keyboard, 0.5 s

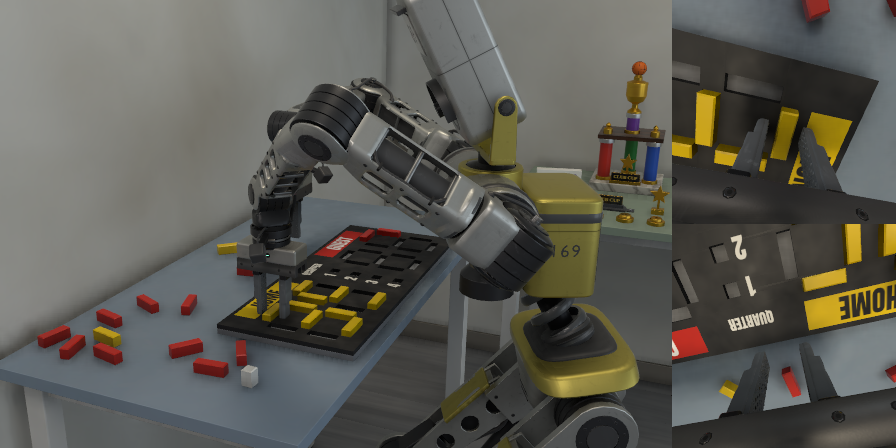R -91 489 1420, 0 100 0, -40 0 -92, 33. L -111 559 1233, -1 100 0, -92 -1 40, 33. Base. Camera 592, 0 31 95, 100 0 0

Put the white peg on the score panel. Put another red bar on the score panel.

R> a29 f3 s19 e12 L> a1 r35 s14
